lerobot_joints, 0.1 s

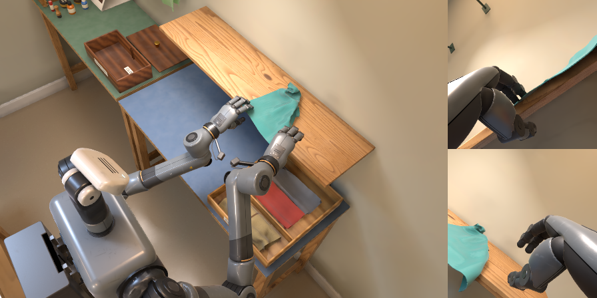R joints 38 19 -29 116 -2 -62 36, 643 -11 1283, 68 23 -70, 66 23 72, 46, tips 17 16 124, 26 78 125, 6 78 125, -15 78 121. L joints 8 12 -12 106 -59 -27 67, 662 213 1185, 89 12 -43, -43 -6 -90, 43, tips 17 -18 124, 26 -77 125, 6 -77 125, -15 -76 121. Torso joints 759. Base. Camera 42 -456 2259, 36 44 -82, 82 -57 5
{"right_j1.pos": 37.9, "right_j2.pos": 18.8, "right_j3.pos": -29.1, "right_j4.pos": 116.1, "right_j5.pos": -2.4, "right_j6.pos": -62.0, "right_j7.pos": 36.0, "right_grip.pos": 47, "right_thumb_x.pos": 17.2, "right_thumb_y.pos": 16.0, "right_thumb_z.pos": 123.5, "right_index_x.pos": 26.4, "right_index_y.pos": 77.9, "right_index_z.pos": 125.1, "right_middle_x.pos": 5.6, "right_middle_y.pos": 78.3, "right_middle_z.pos": 124.8, "right_ring_x.pos": -15.4, "right_ring_y.pos": 78.1, "right_ring_z.pos": 120.7, "left_j1.pos": 8.3, "left_j2.pos": 12.4, "left_j3.pos": -12.5, "left_j4.pos": 106.3, "left_j5.pos": -59.2, "left_j6.pos": -27.3, "left_j7.pos": 66.7, "left_grip.pos": 44, "left_thumb_x.pos": 16.7, "left_thumb_y.pos": -17.6, "left_thumb_z.pos": 123.5, "left_index_x.pos": 26.2, "left_index_y.pos": -76.6, "left_index_z.pos": 125.2, "left_middle_x.pos": 5.6, "left_middle_y.pos": -76.8, "left_middle_z.pos": 124.7, "left_ring_x.pos": -15.2, "left_ring_y.pos": -75.8, "left_ring_z.pos": 121.0, "t1.pos": 758.9, "forward.pos": 0.0, "left.pos": 0.0, "turn_left.pos": 0.0}

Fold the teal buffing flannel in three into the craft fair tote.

{"right_j1.pos": 38.0, "right_j2.pos": 18.8, "right_j3.pos": -29.1, "right_j4.pos": 115.9, "right_j5.pos": -2.3, "right_j6.pos": -62.0, "right_j7.pos": 36.0, "right_grip.pos": 47, "right_thumb_x.pos": 17.3, "right_thumb_y.pos": 15.9, "right_thumb_z.pos": 123.5, "right_index_x.pos": 26.3, "right_index_y.pos": 77.9, "right_index_z.pos": 125.0, "right_middle_x.pos": 5.6, "right_middle_y.pos": 78.3, "right_middle_z.pos": 124.8, "right_ring_x.pos": -15.4, "right_ring_y.pos": 78.2, "right_ring_z.pos": 120.7, "left_j1.pos": 7.5, "left_j2.pos": 13.5, "left_j3.pos": -13.7, "left_j4.pos": 107.1, "left_j5.pos": -61.5, "left_j6.pos": -29.8, "left_j7.pos": 69.3, "left_grip.pos": 40, "left_thumb_x.pos": 16.7, "left_thumb_y.pos": -17.7, "left_thumb_z.pos": 123.5, "left_index_x.pos": 26.2, "left_index_y.pos": -72.8, "left_index_z.pos": 124.1, "left_middle_x.pos": 5.6, "left_middle_y.pos": -72.8, "left_middle_z.pos": 124.7, "left_ring_x.pos": -14.8, "left_ring_y.pos": -75.9, "left_ring_z.pos": 120.9, "t1.pos": 758.1, "forward.pos": 0.0, "left.pos": 0.0, "turn_left.pos": 0.0}
